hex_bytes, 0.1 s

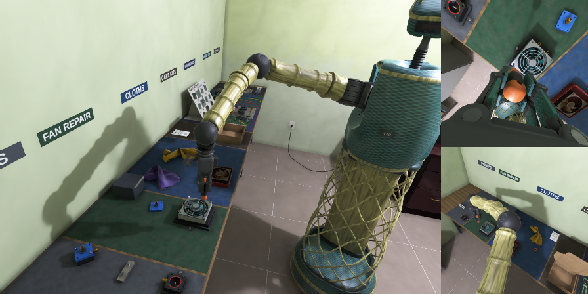R -30 625 815, 0 100 0, -17 0 98, 31. Base. Camera 858, 3 48 88, 100 -6 0

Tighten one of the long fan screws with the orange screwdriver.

7F97FC8007FF7FDA7FFFF800800800
